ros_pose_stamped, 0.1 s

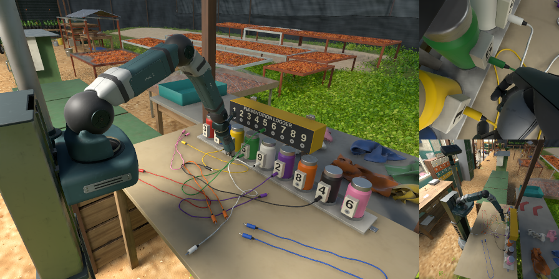R 652 230 925, 30 67 -68, 7 -73 -68, 25, tips 16 19 106, 16 75 108, 6 43 73. Base. Camera 5 -672 1540, 46 76 -46, 85 -52 0
pose: {position: {x: 0.6521, y: 0.2296, z: 0.9247}, orientation: {x: -0.916, y: 0.023, z: -0.156, w: 0.370}}
gripper: {position: 0.0253}
thumb: {thumb_x: 0.0161, thumb_y: 0.0185, thumb_z: 0.1063}
index: {index_x: 0.0163, index_y: 0.0747, index_z: 0.1079}
middle: {middle_x: 0.0064, middle_y: 0.0430, middle_z: 0.0729}
base: {forward: 0.0000, left: 0.0000, turn_left: 0.000}

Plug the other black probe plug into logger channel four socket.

pose: {position: {x: 0.6410, y: 0.2225, z: 0.9304}, orientation: {x: -0.919, y: -0.045, z: -0.150, w: 0.363}}
gripper: {position: 0.0251}
thumb: {thumb_x: 0.0159, thumb_y: 0.0181, thumb_z: 0.1064}
index: {index_x: 0.0159, index_y: 0.0748, index_z: 0.1076}
middle: {middle_x: 0.0063, middle_y: 0.0435, middle_z: 0.0741}
base: {forward: -0.0001, left: 0.0000, turn_left: 0.000}
